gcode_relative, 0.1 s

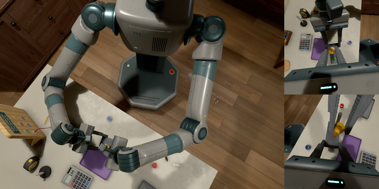R 600 -170 101, 6 48 -88, 99 -13 0, 58. L 614 -135 189, -7 -49 -87, -99 13 0, 29. Base. Camera 557 31 1120, -23 -4 -97, -16 99 0

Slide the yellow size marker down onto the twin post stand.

T1 G91 G1 X0.0 Y0.0 Z0.0 A0.0 B0.0 C0.0 S47.4
T2 G91 G1 X0.0 Y-0.1 Z-8.0 A0.0 B0.0 C0.0 S0.0
